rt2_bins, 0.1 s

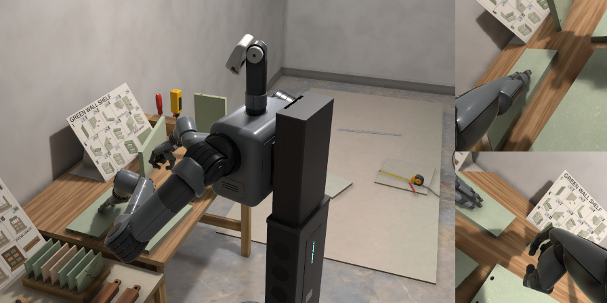R 517 -85 89, 0 -2 -100, 99 17 0, 7, tips 17 29 108, 25 63 109, 6 44 75, -13 40 67. L 486 177 16, -13 5 -99, -97 21 14, 30, tips 58 -103 74, 33 -143 96, 6 -158 96, -22 -145 97. Base. Camera -654 1149 1092, 50 -72 -48, -82 -57 -1

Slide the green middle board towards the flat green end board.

0 128 128 128 128 128 128 234 128 128 128 128 128 128 128 128 128 128 128 128 130 128 133 128 128 128 218 128 128 128 128 128 129 128 130 130 128 128 128 128 128 128
